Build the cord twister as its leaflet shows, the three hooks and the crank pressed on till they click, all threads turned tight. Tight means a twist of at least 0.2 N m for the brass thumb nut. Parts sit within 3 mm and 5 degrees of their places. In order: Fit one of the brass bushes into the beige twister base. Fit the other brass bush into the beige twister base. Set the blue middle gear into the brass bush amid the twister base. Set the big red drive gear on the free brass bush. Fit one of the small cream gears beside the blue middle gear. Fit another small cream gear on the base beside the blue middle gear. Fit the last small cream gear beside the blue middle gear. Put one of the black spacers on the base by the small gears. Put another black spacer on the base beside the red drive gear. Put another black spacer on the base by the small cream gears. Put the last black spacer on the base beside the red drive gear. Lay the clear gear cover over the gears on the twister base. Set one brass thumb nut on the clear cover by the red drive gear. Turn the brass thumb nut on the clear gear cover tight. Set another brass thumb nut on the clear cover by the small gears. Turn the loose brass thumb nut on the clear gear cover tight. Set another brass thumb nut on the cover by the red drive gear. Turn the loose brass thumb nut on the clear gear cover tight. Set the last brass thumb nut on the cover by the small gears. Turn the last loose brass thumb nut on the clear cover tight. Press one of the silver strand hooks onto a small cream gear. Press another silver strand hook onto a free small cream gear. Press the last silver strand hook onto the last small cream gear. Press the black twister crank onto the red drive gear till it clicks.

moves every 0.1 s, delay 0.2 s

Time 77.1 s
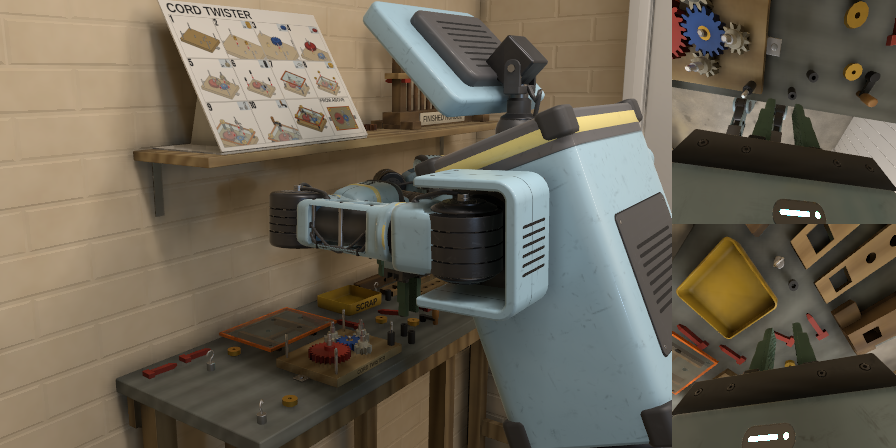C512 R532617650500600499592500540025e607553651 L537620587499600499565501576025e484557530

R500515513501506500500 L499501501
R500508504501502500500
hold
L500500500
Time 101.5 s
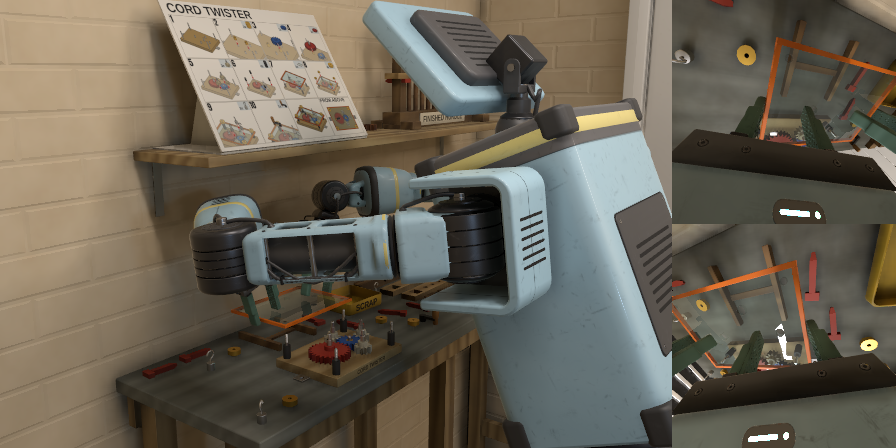C512 R490616606484597481561525575061e572559637 L465616575518596523560471575051e461562486

R526499469e511497507 L530499474e497497476
R526499469e509496506 L530499474e499500477
R524499470 L529500476e500501479
R522501473 L526501478
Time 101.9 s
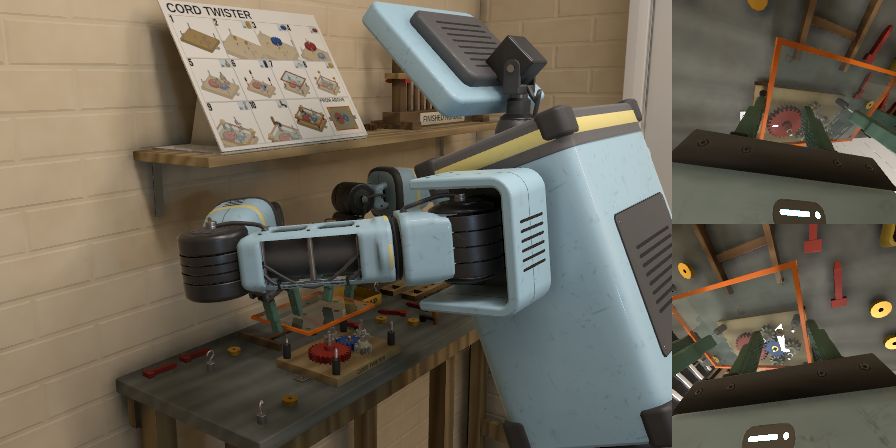C512 R502616594484597481561525575061e578559640 L477615563518596523560471575051e459561474

R516503480 L520502485
R509503486 L514504492
R503501492 L508503497
hold
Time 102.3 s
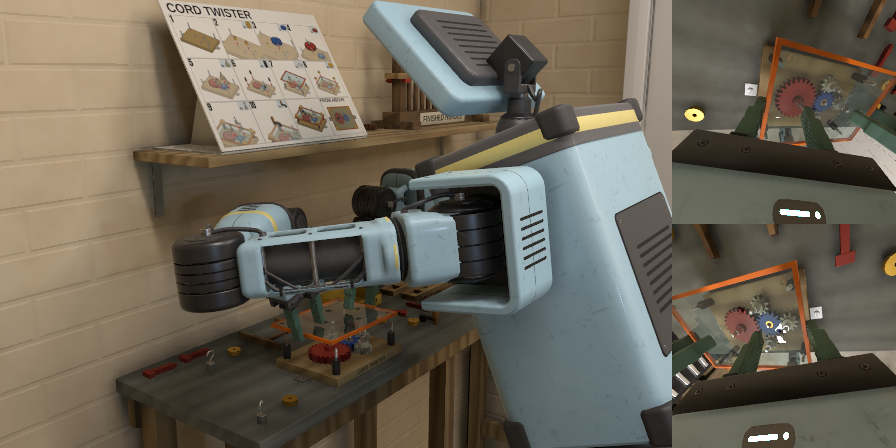C512 R512616584484597481561525575061e581558642 L486616553518596523560471575051e459561466

L503499502
hold
R498500497
R498503498 L503502503
R498505498 L503506503
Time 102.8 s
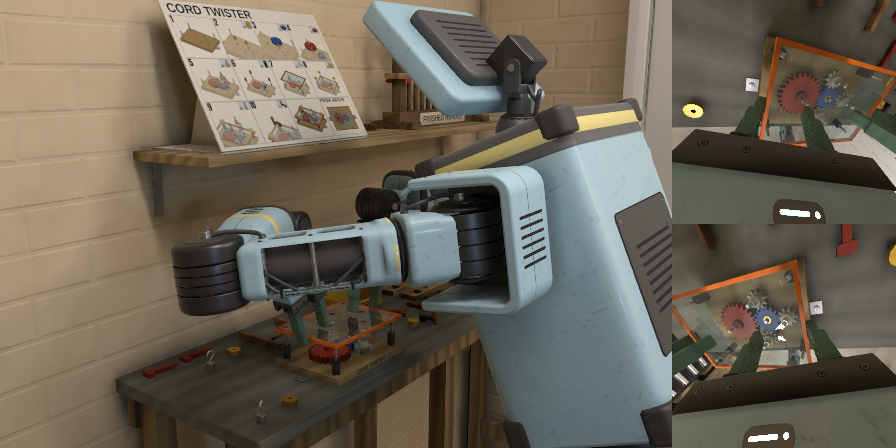C512 R513617582485597481561525575061e581559642 L488617552518596523560471575051e460562465

R498506497 L503508502
R498506497 L503507502
R498504497
hold
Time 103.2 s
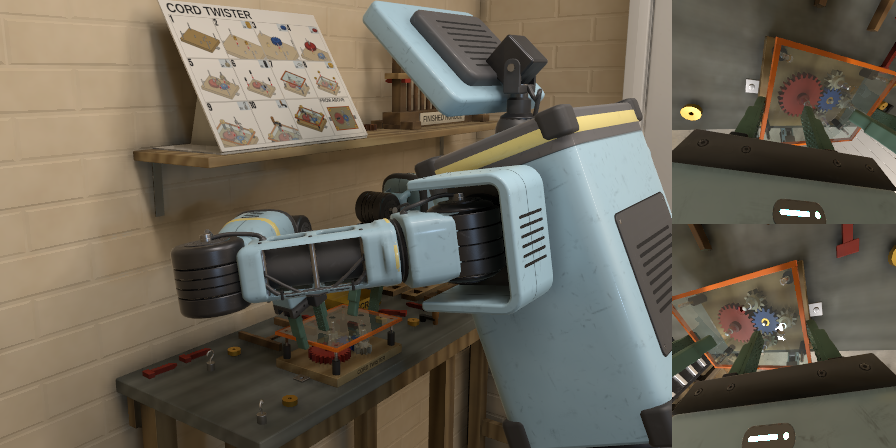C512 R514619582485597481561525575061e581560642 L488619552518596523560471575051e460563465

hold
hold
R498503497 L503504503
R498507498 L503508503
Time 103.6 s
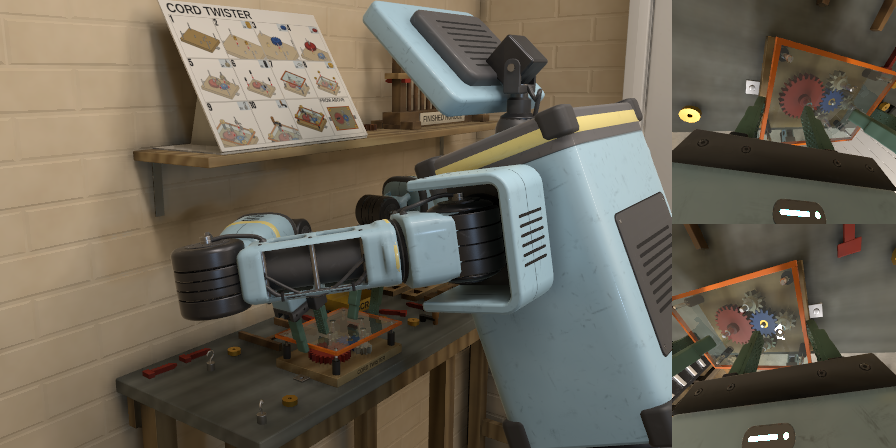C512 R514621582485597481561525575061e581561642 L488620552518596523560471575051e460564465

R498509498 L503509503
R498508497 L503508503
R498505497 L503505502
hold
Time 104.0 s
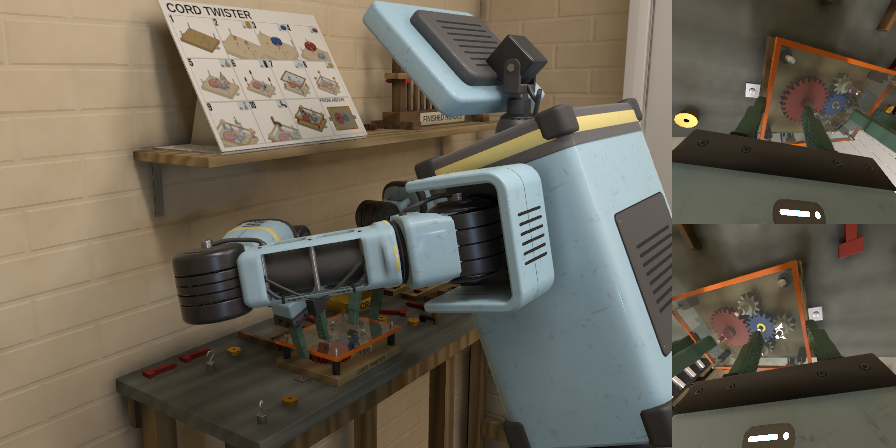C512 R514624583485597480561525575061e581562642 L488624552518596523560471575051e460565465

hold
R500500500 L500500500
R502498502 L498498497
R502488502 L498488497
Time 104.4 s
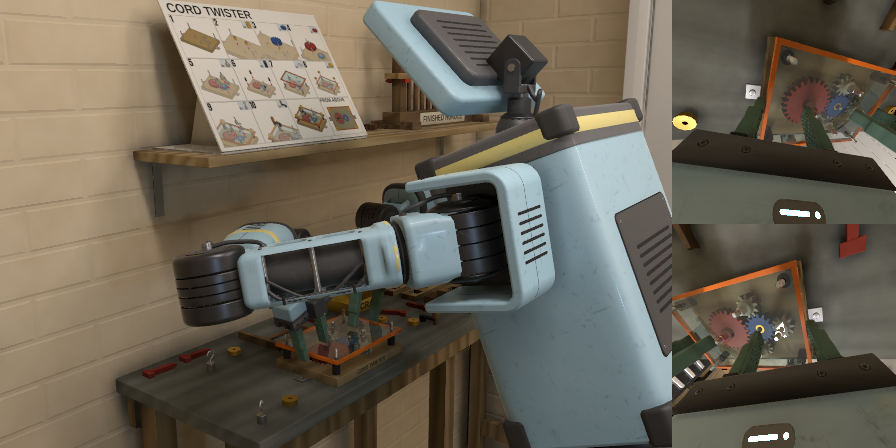C512 R514625583485597480561525575060e581563641 L488625552518596523560471575050e460566465

R502477502 L499478498
R502474506501501500500 L499475496499498501500e498485496
R504478513502502499500 L497479490498495502500e499484493
R508487525503505497500 L493487479496491503500
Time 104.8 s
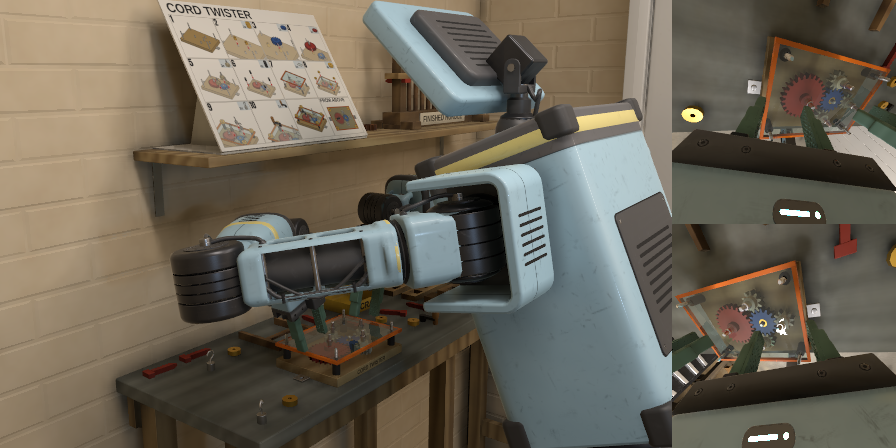C512 R514618584484597480561526575060e582561643 L487618551518595523559470575050e460564463

R512495538505507495476 L490495468493486504486
R516503548507510492500 L488503459490481505500
R518508553508512491500e519492508 L486508454487478506500
R516513550507511492500 L487512455487479505500
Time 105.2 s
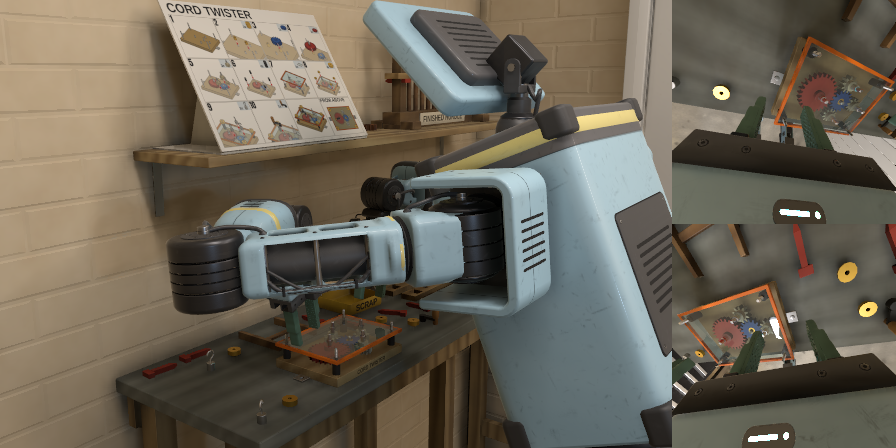C512 R518614597488598487568518571053e588556645 L484614540510598518547479586043e460558457

R513516541506508493500 L489515461489482504500
R509518527504506495500 L493516473492487502500
R505518514503504497500 L496516485495492501500
R503511506 L498510493
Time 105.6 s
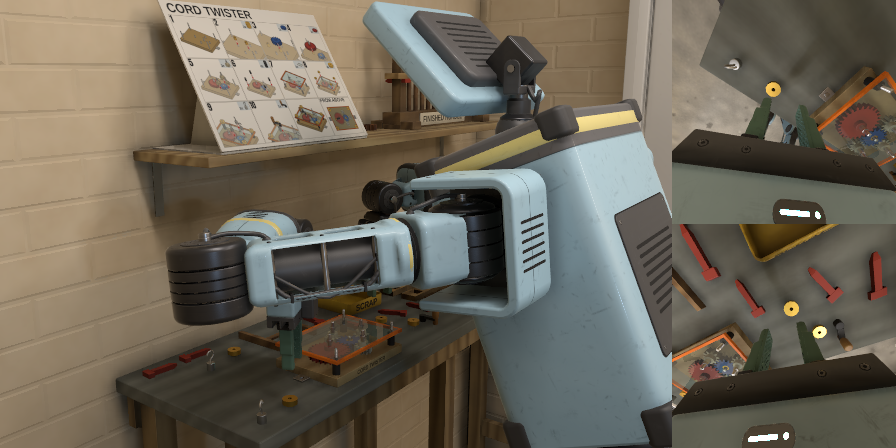C512 R525620617498600498579503561036e595555648 L479619521500600502520498598036e463558446

hold
R500500500
hold
L500502501
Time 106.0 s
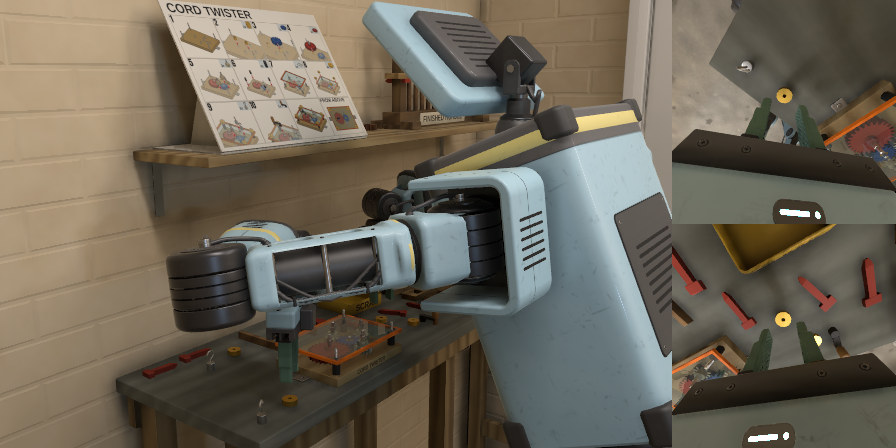C512 R526623619500600500581500559036e596557648 L479623519499600499515501599036e463560444

L500510501e500501503
L500518500e500503502
L500523500
L500525500
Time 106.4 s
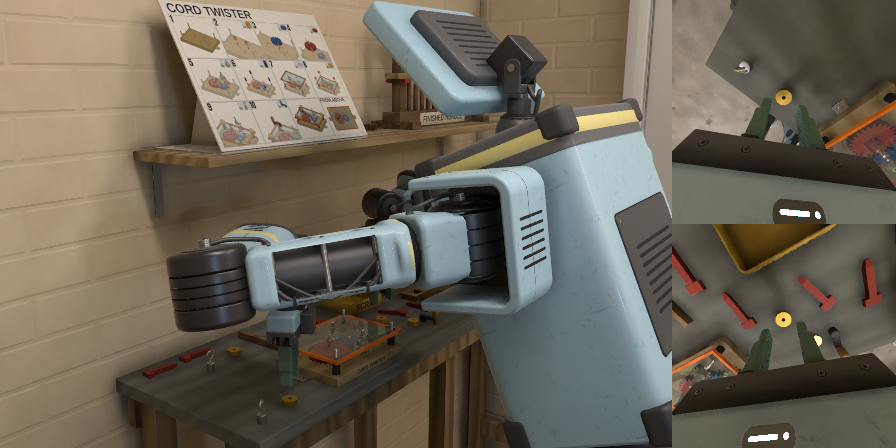C512 R526623619500600500581500559036e595556648 L479626519499600499515501599036e463560445

L500518500
L500511500
L500505500
hold
